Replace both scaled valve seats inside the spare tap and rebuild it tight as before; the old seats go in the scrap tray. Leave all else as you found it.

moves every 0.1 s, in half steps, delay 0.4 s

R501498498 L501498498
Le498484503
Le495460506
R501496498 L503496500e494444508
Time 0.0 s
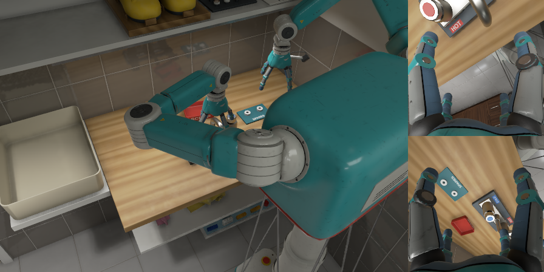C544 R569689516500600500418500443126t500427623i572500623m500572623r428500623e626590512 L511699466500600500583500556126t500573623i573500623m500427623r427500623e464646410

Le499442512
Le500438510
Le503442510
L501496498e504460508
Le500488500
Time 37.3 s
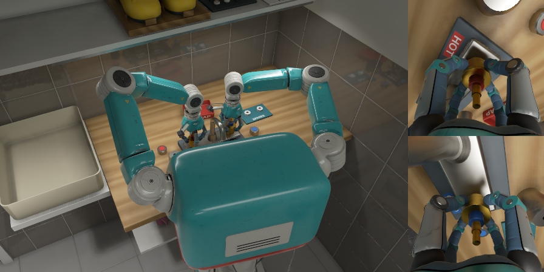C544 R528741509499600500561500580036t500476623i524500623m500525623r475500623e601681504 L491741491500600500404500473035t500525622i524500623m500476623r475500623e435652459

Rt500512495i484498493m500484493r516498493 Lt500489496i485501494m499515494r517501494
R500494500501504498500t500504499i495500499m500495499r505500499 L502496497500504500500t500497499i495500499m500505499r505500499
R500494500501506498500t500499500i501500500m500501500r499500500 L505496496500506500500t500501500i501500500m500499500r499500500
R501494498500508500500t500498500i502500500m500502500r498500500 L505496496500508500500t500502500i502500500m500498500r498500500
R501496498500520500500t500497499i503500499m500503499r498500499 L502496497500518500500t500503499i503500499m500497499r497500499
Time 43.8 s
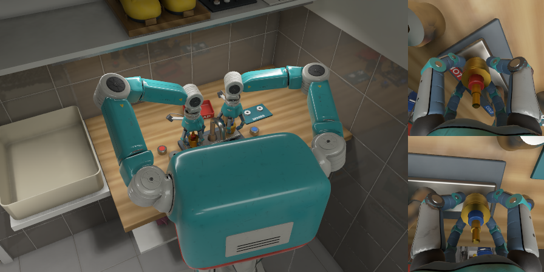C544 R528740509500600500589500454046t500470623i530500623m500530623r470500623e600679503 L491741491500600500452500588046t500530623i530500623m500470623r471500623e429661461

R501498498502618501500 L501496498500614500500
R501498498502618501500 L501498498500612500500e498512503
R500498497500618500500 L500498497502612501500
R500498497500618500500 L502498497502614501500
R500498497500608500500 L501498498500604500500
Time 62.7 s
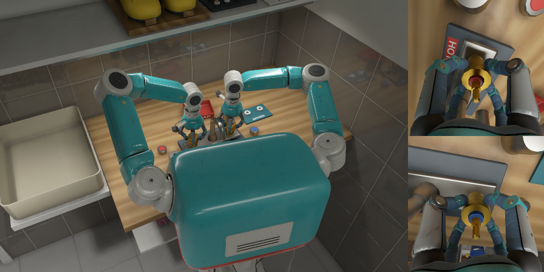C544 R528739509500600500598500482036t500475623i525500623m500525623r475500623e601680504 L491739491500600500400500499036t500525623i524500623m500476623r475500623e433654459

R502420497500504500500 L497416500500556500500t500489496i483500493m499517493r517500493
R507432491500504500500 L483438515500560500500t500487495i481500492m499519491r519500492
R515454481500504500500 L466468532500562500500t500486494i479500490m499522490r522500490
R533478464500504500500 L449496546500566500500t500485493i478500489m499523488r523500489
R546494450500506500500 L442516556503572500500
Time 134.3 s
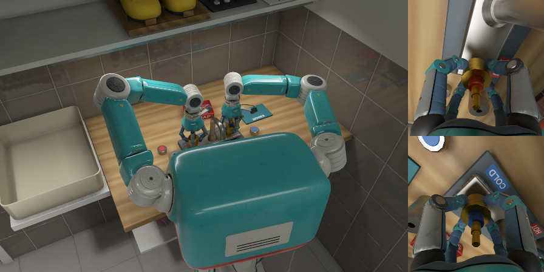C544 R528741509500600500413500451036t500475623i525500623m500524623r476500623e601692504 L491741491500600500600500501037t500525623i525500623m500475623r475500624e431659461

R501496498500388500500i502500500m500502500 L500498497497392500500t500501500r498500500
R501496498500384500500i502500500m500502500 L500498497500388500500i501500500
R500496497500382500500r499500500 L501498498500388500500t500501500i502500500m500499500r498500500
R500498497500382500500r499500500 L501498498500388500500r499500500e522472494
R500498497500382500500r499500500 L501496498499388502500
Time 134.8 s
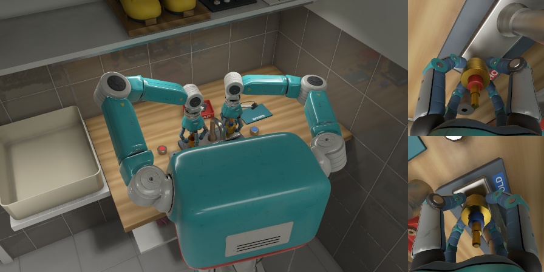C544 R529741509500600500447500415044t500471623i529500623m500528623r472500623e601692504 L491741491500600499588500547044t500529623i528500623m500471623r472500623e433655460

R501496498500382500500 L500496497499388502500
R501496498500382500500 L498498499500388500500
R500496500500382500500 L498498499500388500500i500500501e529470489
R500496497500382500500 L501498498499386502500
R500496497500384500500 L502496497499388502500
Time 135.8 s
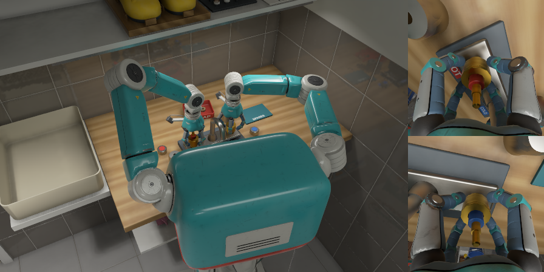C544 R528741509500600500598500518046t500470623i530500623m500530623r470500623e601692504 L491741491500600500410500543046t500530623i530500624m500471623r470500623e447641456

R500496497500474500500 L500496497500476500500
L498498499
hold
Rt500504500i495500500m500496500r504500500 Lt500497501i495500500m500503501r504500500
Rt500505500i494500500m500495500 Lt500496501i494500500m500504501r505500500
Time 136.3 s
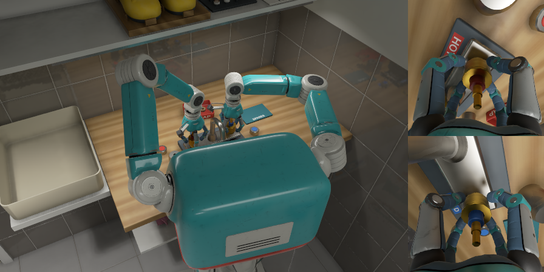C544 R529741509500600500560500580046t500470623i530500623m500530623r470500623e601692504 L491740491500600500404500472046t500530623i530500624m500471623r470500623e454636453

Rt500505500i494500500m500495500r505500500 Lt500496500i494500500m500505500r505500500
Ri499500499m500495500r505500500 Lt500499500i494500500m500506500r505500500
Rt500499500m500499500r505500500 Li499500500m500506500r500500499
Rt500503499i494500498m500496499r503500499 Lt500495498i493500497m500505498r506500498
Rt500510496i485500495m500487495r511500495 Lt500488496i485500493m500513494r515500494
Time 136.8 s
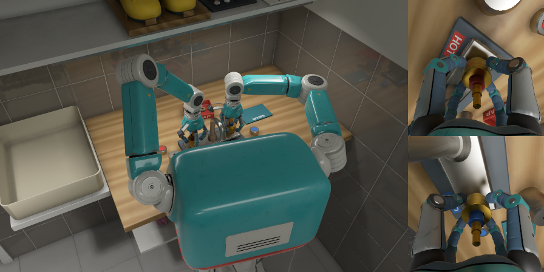C544 R529741509500600500560500580039t500474623i527500624m500526623r473500623e601692504 L490741491500600500404500473041t500528624i526500624m500473624r473500623e454636453

Rt500514495i480500493m500482493r515500493 Lt500483493i477500489m500521490r523500490
R501498498500508500500m500483493 L500496497500508500500t500483493i476500488m500523489r524500489
R501498498500550500500t500512495i482500493r515500494 L501496498500548500500
R501498498500594500500 L501496498503590500500m500522489
R500498500500614500500t500513494i480500491m500481491r517500492 L501496498503610500500
R500498500500620500500t500512495i482500493m500484493r515500494 L501496498501614498500
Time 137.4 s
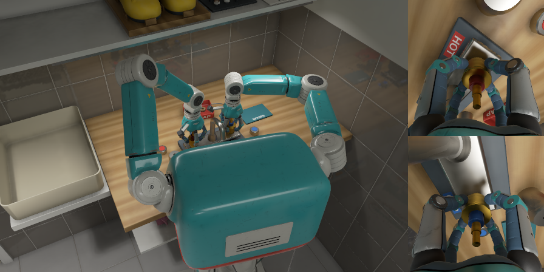C544 R529741509500600500562500578036t500476623i525500623m500524623r476500623e601692504 L490741491500600500403500475036t500525623i524500623m500476623r475500623e454637453

R501498498502622501500i483500493 L500496500501614498500
R501498498502620501500t500513494i481500492m500482492r517500492 L500496500501614498500
R503498500500620500500t500512495i483500493m500484493r515500493 L503496500502616501500
R502498501500620500500t500513495i482500493m500483493r516500493 L503496500503614500500
R503498500500620500500t500514494i480500491m500481491r518500492 L503496500501614498500
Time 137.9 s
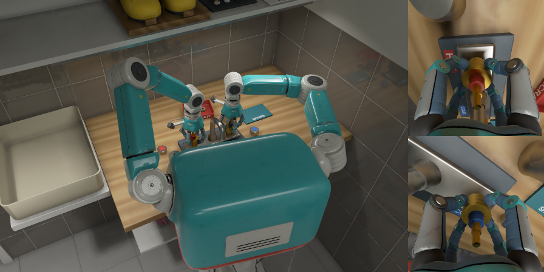C544 R528741509500600500600500501035t500476623i525500623m500524623r476500623e601692504 L491741491500600500418500557035t500525623i524500623m500477623r475500623e443643457

R503498500502620501500t500516493i477500490m500478490r521500490 L503496500501614498500e479524507
R503498500501620498500i477500489m500477489 L503496500501614498500
R503498500500620500500r522500490 L503496500501616498500
R503498500500620500500e500494500 L503496500500616500500
R503498500502620501500 L504496498502614501500
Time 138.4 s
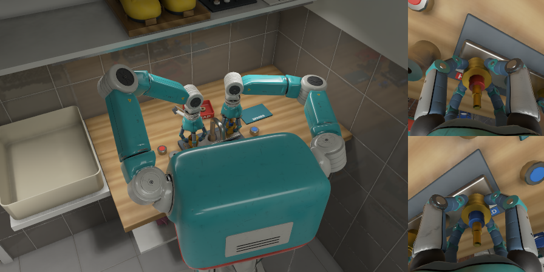C544 R528741509500600500544500410035t500476623i525500623m500524623r476500622e601692504 L491741491500600500511500599035t500525623i524500623m500476623r475500623e436651459

R501498498503620500500 L504496498501614498500
R501498498500612500500 L504496498501608498500e489520504
R501498498500570500500 L504496498500568500500
R502498497500526500500t500512495i483499494m500484493r515499494 L504496498500524500500
Ri482499493m500483492r516499493
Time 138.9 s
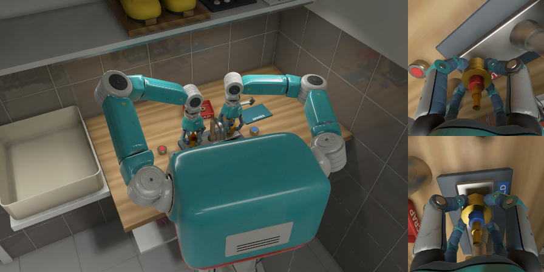C544 R528741509500600500439500421035t500476623i525500623m500524623r476500622e601692504 L491741491499600500593501538035t500525623i524500623m500476623r475500623e431658461

Rt500514494i480499492m500480491r519499492
Rt500511496i484500494m500484494r515500494 Lt500488495i482501492m500517492r518501492
R501498498500496500500t500504498i494500498m500494498r505500498 L502496497500496500500t500496499i494500498m500506498r506500498
R501498498500492500500t500499500i501500500m500501500r499500500 L502496497500492500500t500501500i501500500m500499500r499500500
R502498497500490500500t500498500i502500500m500502500r498500500 L502496497500490500500t500502500i502500500m500498500r498500500
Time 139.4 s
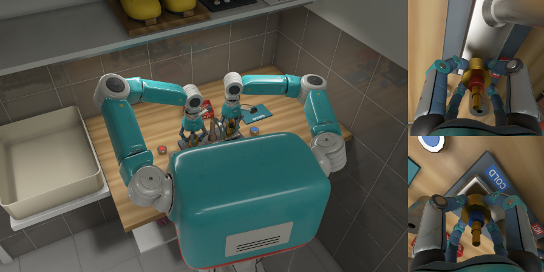C544 R528741509500600500411500454035t500476623i525500623m500524623r476500623e601692504 L491741491500600500600500497035t500525623i524500623m500476623r475500623e430660461

R502498497500484500500t500497500i503500500m500503500r497500500 L502496497498484499500t500503500i503500500m500497500r497500500
R501498498500446500500t500496500i503500500m500503500r497500500 L502496497498448499500t500503500i503500500r497500500
R500498497500406500500t500497500 L501498498500410500500t500502500m500499500r498500500
R500496497500386500500t500499500 L501498498500392500500e515474494
R501496498500382500500i501500500m500501500r499500500 L500498497500388500500
R500496500500382500500r499500500 L500496497499386502500i501500500m500498500
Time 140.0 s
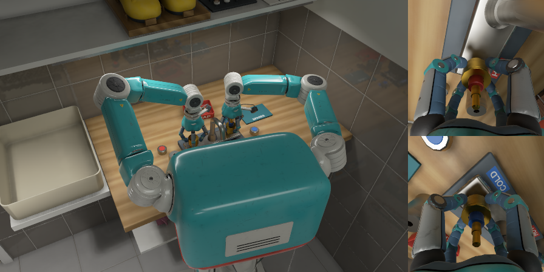C544 R528741509500600500418500443042t500473623i528500623m500528623r473500623e601692504 L491741491500600499599500510043t500528623i527500623m500472624r472500623e431659461

R498496499500382500500t500499500r499500500 L500498497499386502500
R500496497500382500500r499500500 L501498498500388500500e523472493
R501496498500384500500 L501496498500388500500
R501496498500384500500 L501496498500388500500
R501496498500382500500 L501498498498388499500
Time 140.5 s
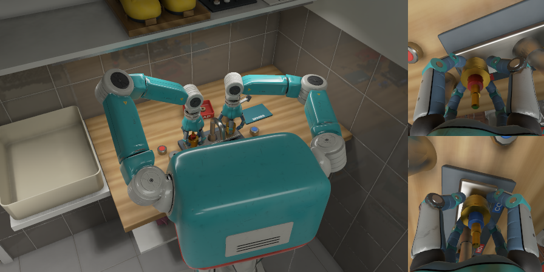C544 R528741509500600500510500401046t500471623i530500623m500530623r471500623e601692504 L491741491500600500544500590045t500530623i529500624m500471624r470500623e435652459

R501498498500382500500 L500498497498388499500e532470492
R501498498498382499500 L501496498499388502500
R500498497498382499500 L501496498499388502500
R500498497500384500500 L500498497499388502500
R500496497500384500500 L500498497500388500500
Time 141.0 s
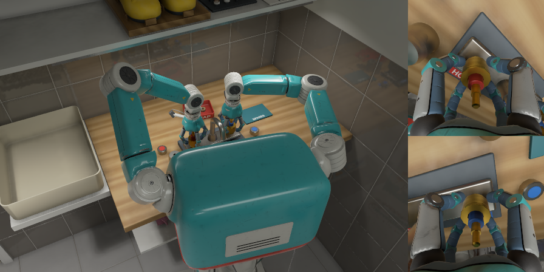C544 R528741509500600500597500474047t500470623i530500623m500530623r470500623e601691504 L491741491501600500435500576047t500530623i530500624m500470624r470500623e442644457

R501496498500390500500 L501498498500396500500
R501496498500430500500 L501498498498434499500
L500498500500476500500
R500498500500496500500
hold
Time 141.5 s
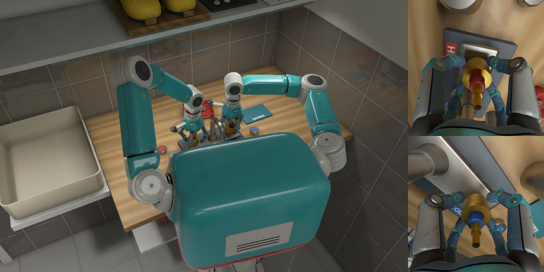C544 R529741509500600500575500566047t500470623i530500623m500530623r470500623e601691504 L491741491500600501400500492047t500530623i530500624m500470624r470500623e453637454

L501496496
Rt500504500i495500500m500496500r504500500 Lt500495500i495500500m500505500r504500500
Rt500505500i494500500m500495500r505500500 Li494500500m500506500r505500500
Rt500505500m500495500r505500500 Lt500495500i494500500m500506500r505500500
Ri499500500m500495500r505500500 Lt500500499i494500500m500506500r500500499
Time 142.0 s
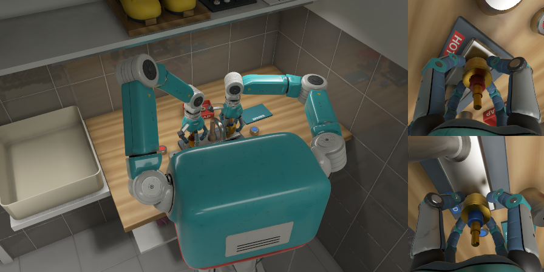C544 R529741509500600500560500580047t500470623i530500623m500530623r470500623e601691504 L491741491500600501404500473047t500530623i530500624m500470624r470500623e454636454

Rt500501500i498500499m500499500r501500500 L501498498i496500499m500501499r500500499
Rt500507498i489500496m500490497r509500497 Lt500492497i491500496m500509496r511500496
Rt500513495i480500492m500483492r517500493 Lt500486496i485500493m500516493r518500494
Rt500515493i478500490m500480490r520500490 Lt500486495i484500492m500517493r519500493
R500496497500508500500t500515493i478500490m500480490r520500490 L501496498500508500500i484500493
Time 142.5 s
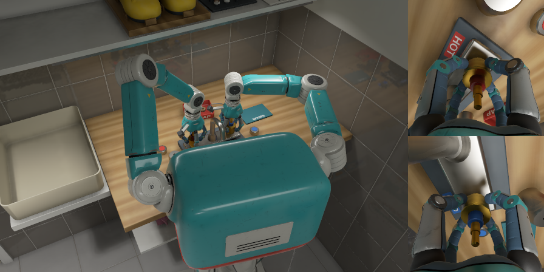C544 R529741509500600500560500580039t500473624i527500624m500525624r474500624e601691504 L491741491500600500404500473039t500528623i524500624m500475624r472500623e454636453

R500496497500544500500 L501496498500548500500
R501496498502580501500t500514494r519500491 L501496498500592500500
R500496497502598501500t500511496i483500493m500485494r515500494 L501496498501612498500
R500496497500602500500 L502496501501616498500
R501496498500604500500 L502496501501616498500t500486494i482500491m500518492r519500492
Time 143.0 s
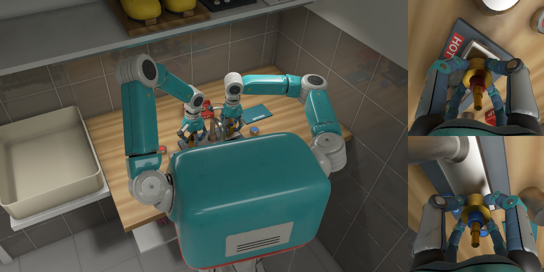C544 R528741509500600500571500571035t500475623i525500623m500524623r476500623e601691504 L491741491500600500401500488035t500525623i523500623m500477623r474500623e452637454

R501498498500604500500m500484493 L503496500501616498500t500484494i479501490m500520491r521501491
R500498500502602501500 L503496500501616498500t500483493i477501489m500523489r523501490
R500498500502602501500 L504496501501616498500
R500498500500604500500t500512495i482500493m500483493r516500493 L504496501501618498500r523501490
R500498500500596500500t500514494i480500491m500481491r519500492 L506496499501618498500i477501488r523501490e479526507
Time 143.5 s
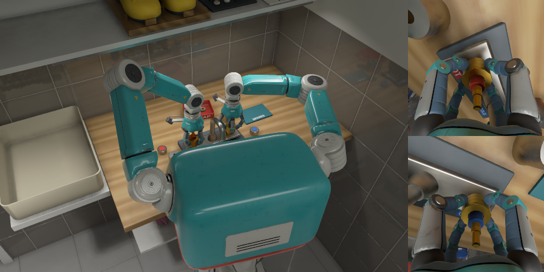C544 R528741509500600500597500475036t500475623i525500623m500524623r476500623e601692504 L490741491500600499451500587035t500525623i523500623m500477623r475500623e441645458

R500498500500560500500t500515493i477500489m500479489r521500490 L506496499501616498500
R501498498502524501500t500516493i476500489m500478489r522500490 L506496499501608498500
L506496499501570498500
hold
hold
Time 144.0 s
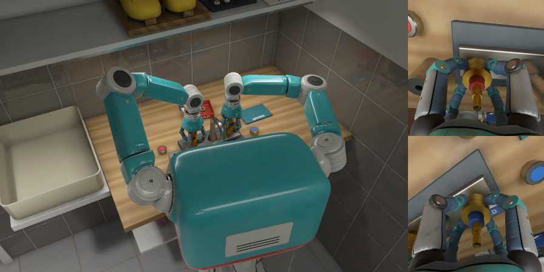C544 R528741509500600499556500417036t500475623i525500623m500524623r476500623e601692504 L490741491499600500545501589035t500525623i523500623m500477623r475500623e434653460

hold
R500496500t500508497i488500496m500488496r511500496 Lt500491497i488500495m500512495r512500496
Rt500499500i499500500m500499500r501500500 L505494496t500501500i499500500m500501500r501500500
R500494500t500498500i501500500m500501500r499500500 Lt500502500i501500500m500499500r499500500
R501490498500500500500t500497500i502500500m500502500r498500500 L505490496t500502500i502500500m500498500r497500500
R501472498500494500500t500497500i503500500m500503500r497500500 L504474498500496500500t500503500i503500500m500497500r496500500
R501448498500486500500t500493500i508500500m500508500r492500500 L502454497500490500500t500507500i508500499m500492499r492500500
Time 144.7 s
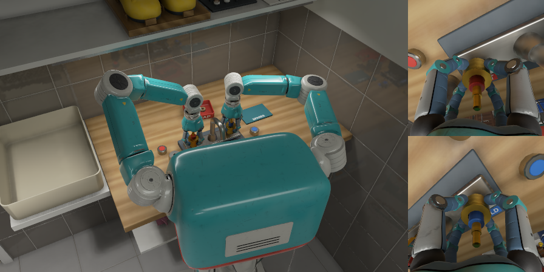C544 R528741509500600500554500416037t500474623i525500623m500525623r475500623e601692504 L490741491500600500569500572037t500526623i524500623m500476623r474500623e433655460

R500428503501476498500t500485500i516500500m500516500r484500500 L499434494500484500500t500515500i518500499m500482499r485500500
R500422513501470498500t500486500i515500500m500516500r484500500 L495424491500480500500t500514500m500483500r486500500e493456469
R500438536500464500500 L480436477500476500500t500510500i511500500m500489500
R501464561500460500500t500496500 L467458462500474500500
R499492580498458499500 L453486446500472500500
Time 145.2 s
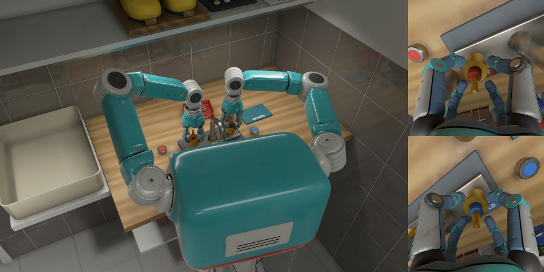C544 R528731509500600500563500422055t500465623i534500624m500534624r466500623e600687504 L491732491500600500565500576055t500535623i534500623m500466623r465500624e432651457

R500514588498456499500 L445506437499470502500
R501530584500460500500 L449526438499474502500
R502536572502468501500 L458540447500480500500
R500536548503478500500 L471540465500486500500
R500528526503486500500 L486530482500492500500
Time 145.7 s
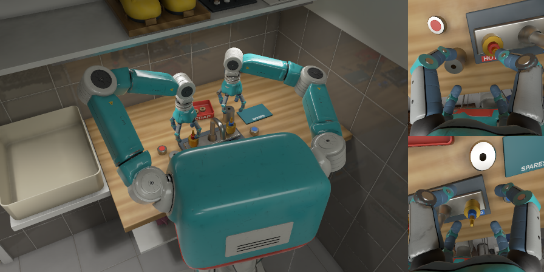C544 R528726529500600499589499454076t500456623i544500624m500545623r455500623e596683504 L480725478500600500541500591076t500545623i544500623m500455623r456500623e422643446

R500514510 L496514492
L501502496
R500498497500500500500
hold
hold
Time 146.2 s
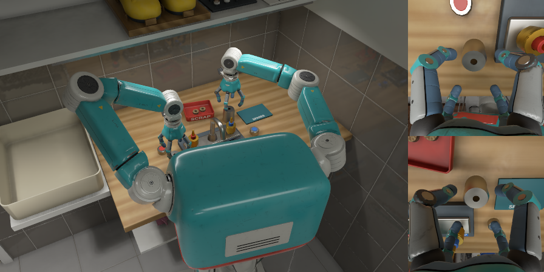C544 R528733539500600500594500467076t500456623i544500624m500545623r455500623e592687504 L474733472500600500533500594076t500545623i545500623m500455623r456500623e417645443

hold
L500498500
R501496498
hold
L500498497
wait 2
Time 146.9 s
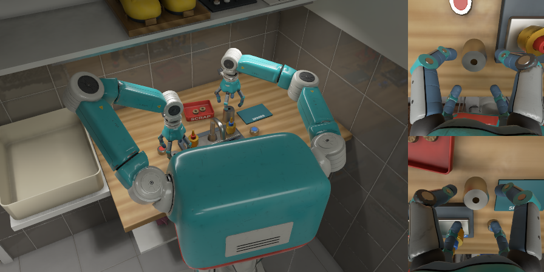C544 R528733539500600500594500467076t500456623i544500624m500545623r455500623e592687504 L474733472500600500533500594076t500545623i545500623m500455623r456500623e417645443

R500506497t500505500i495500500m500495500r505500500 L498508499t500495500i495500500m500505500r505500500e505500504
R500518497 L498520499e505504509
R501530498t500505500i495500500m500495500r505500500 L497530500t500495500i495500500m500505500r505500500e505512514
R501536498t500505500i495500500m500495500r505500500 L497536500t500495500i495500500m500505500r505500500
R500538497t500505500i494500500m500495500r505500500 L498536499t500495500i495500500m500505500r505500500
R500534497t500505500i494500500m500495500r505500500 L500532497t500494500i495500500m500505500r506500500
R501524498t500505500i494500500m500494500r505500500 L500524497t500494500i495500500m500505500r506500500
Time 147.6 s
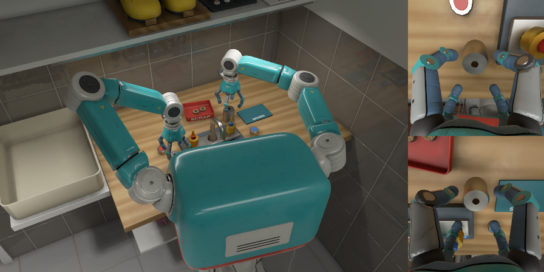C544 R528736539500600500594500467068t500460623i540500624m500541623r459500623e592689504 L474736472500600500533500594068t500540623i541500623m500459623r460500623e417646444

R501514498t500505500i494500500m500494500r505500500 L498516499t500494500i495500500m500505500r506500500
R501506498t500505500i494500500m500494500r506500500 Lt500494500i495500500m500505500r506500500
Rt500505500i494500500m500494500r505500500 L501500498t500494500i495500500m500505500r506500500
Rt500501500i498500500m500499500r506500500 Lt500499500i495500500m500501500r501500500
Rt500505498i492500497m500493498r506500498 Lt500496498i495500498m500506498r506500498
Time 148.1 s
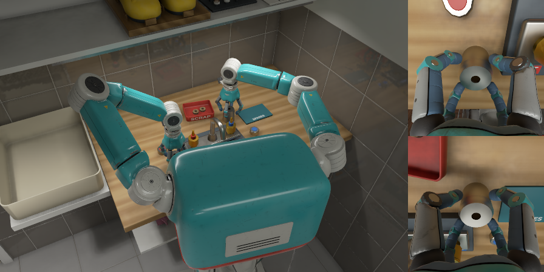C544 R528746538500600500594500467053t500467623i533500624m500534624r466500623e593694504 L473745472500600500533500594053t500532624i534500623m500466623r467500624e418650448

Rt500509496i486500494m500486495r513500495 Lt500491496i488500496m500512496r512500495
Rt500513495i481500492m500481493r518500493 Lt500487495i483500494m500518494r519500493
Ri482500493 Li483500494m500518494
Rr517500494 L501494498t500488496r517500494
R500490497 L501490498
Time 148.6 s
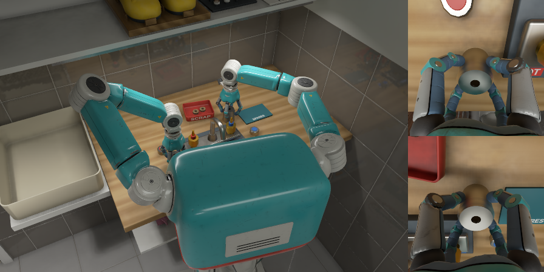C544 R529746538500600500594500467046t500471623i529500623m500530623r470500623e593694504 L473746472500600500533500594046t500528623i530500623m500469623r471500623e418651448

R500476497 L500476500
R501456493 L502458501
R500434480 L508432506
R500416467 L515412514
R500408457 L519402517e510464477
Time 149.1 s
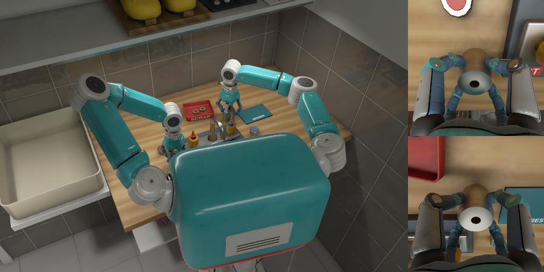C544 R528745538500600500594500467045t500471623i529500623m500530623r470500623e593693504 L473744472500600500533500594046t500528623i530500623m500469623r471500623e418650447

R500406454 L523404523e518464483
R500414447e512446494 L530416530e525472497
R501428437e515444491 L537434537e536484513
R500454424e518462493 L548460550e550494531
R501480417 L554484557
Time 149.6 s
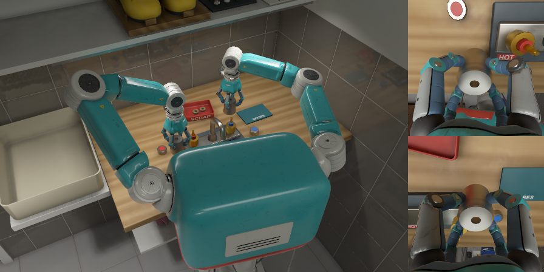C544 R528723530500600500594500467045t500471623i529500623m500530623r470500623e595682504 L477722476500600500533500594046t500528623i530500623m500469623r471500623e419641441

R500496434 L545498547
R500500457 L531502529498500499500
R500498477 L513500513
hold
R500498497
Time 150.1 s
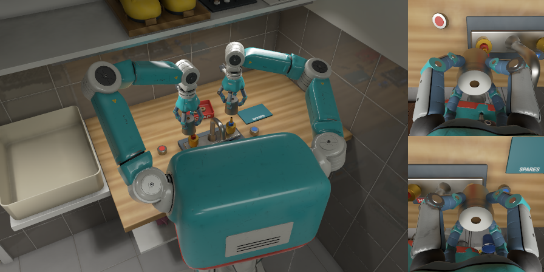C544 R528713512500600500594500467045t500471623i529500623m500530623r470500623e599674503 L490713489500600500533500594046t500528623i530500623m500469623r471500623e432640449

hold
hold
L501496498
R501506498 L501506498i483499494m500518494r517499494
R501526498 L500526497
R501544498 L500546497
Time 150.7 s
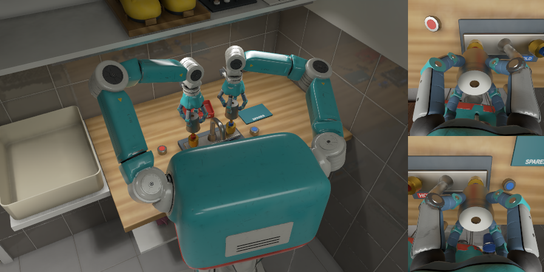C544 R528714509500600500594500467045t500471623i529500623m500530623r470500623e599674503 L491714491500600499533500594046t500528623i530500623m500469623r471500623e433641451

R500556500 L501556498i483499494r517499494
R501560498 L501560498i483499494r517499494
R501560498 L500560497i483499494r517499494
R501550498 L500550497i483499494r517499494
R500536497 L501534498i483498494r517498494e510510510
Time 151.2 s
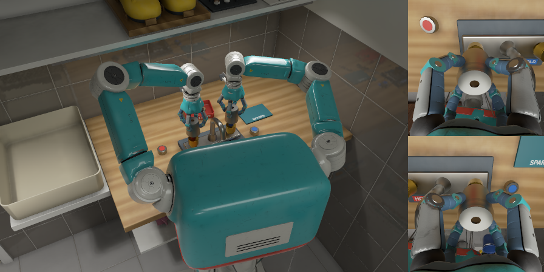C544 R528725509500600500594500467045t500471623i529500623m500530623r470500623e600679503 L491725491500600499533501594046t500528623i530500623m500469623r471500623e433644454

R500522497 L501522498i483498494r517498494
R501516498 L501516498i483498494r517498494
R501510498 L500512497i483498494r517498494
Li483498494r517498494
Li483498494r517498494
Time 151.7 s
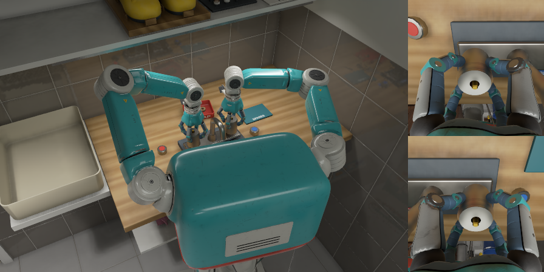C544 R528736509500600500594500467045t500471623i529500623m500530623r470500623e601686504 L491735491500600500533500594046t500528623i530500623m500469623r471500623e435649457

Li483498494r517498494
Li483498494r517498494
Rt500506498i491500497m500491497r509500497 Lt500494498i491499497m500509497r509499497
Rt500501500i499500500m500499500r501500500 L501496498t500501500i499500500m500501500r501500500
Rt500498500i501500500m500501500r499500500 L501494498t500502500i501500500m500499500r499500500
R501494498t500497500i502500500m500502500r497500500 Lt500502500i503500500m500497500r498500500
R501482498t500496500i503500500m500503500r496500500 L500482497t500503500i503500500m500496500r497500500
R500460497t500493500i509500500m500508500r493500500 L500460497t500508500i507500500m500493500r492500500
R506442499 L492442497t500508500r492500500
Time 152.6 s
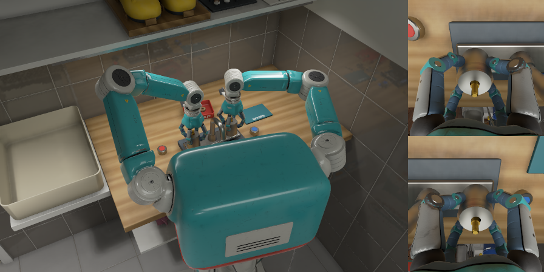C544 R528737509500600500594500467048t500470623i530500623m500531623r469500623e601687504 L491737491500600499533500594049t500530623i532500623m500467623r470500623e435650458

R520434503t500495500 L480434497t500506500m500497500
R543446510 L457448497
R568470517 L430474496
R580498521 L412508496
R574526519 L414536494
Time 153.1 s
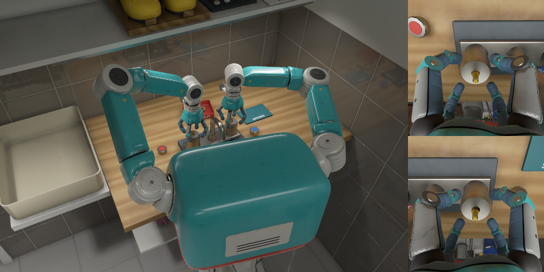C544 R530726510500600500594500467063t500462623i538500623m500539623r462500623e602681504 L489726491500600500533500594064t500538623i538500623m500461623r462500623e432645454

R562550515 L422554496502500501500e453522482
R553570513 L430564496
R540570511 L445558496
R524554506 L465546496
R512530501 L484528498
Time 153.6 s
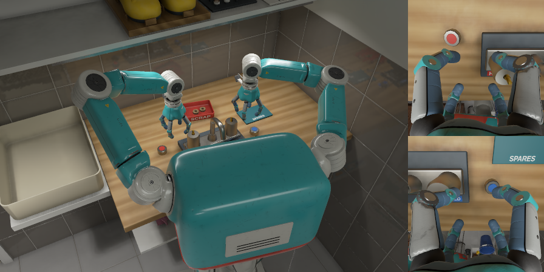C544 R547727514500600500594500467065t500461623i539500623m500539623r461500623e620683500 L470729490501600500533500594065t500539623i539500623m500461623r461500623e417649446

hold
L501500498
hold
hold
R501508498t500505500i495500500m500495500r505500500 L498506499t500495500i495500500m500505500r505500500
